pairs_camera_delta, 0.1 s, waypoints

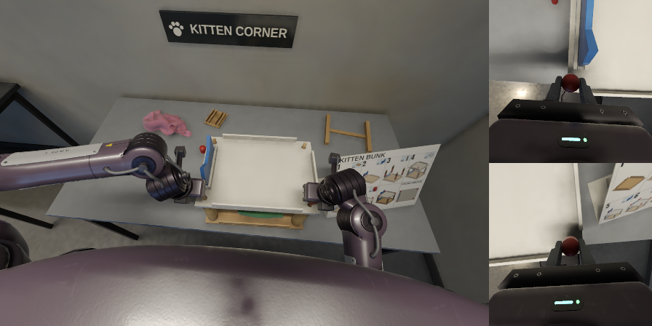R 222 111 631, 3 29 96, 99 8 -6, 32. L -161 84 635, 3 20 98, 99 8 -5, 33. Base. Camera 879, 0 -52 -85

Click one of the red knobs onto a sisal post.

R: position x=+0 y=+3 z=+0 rotation rx=+0.3 ry=+0.0 rz=+0.0 grip=-32 | L: position x=+22 y=+6 z=-1 rotation rx=+0.2 ry=-0.1 rz=+0.0 grip=-33 | base forward=+0 left=+0 turn_left=+0.0
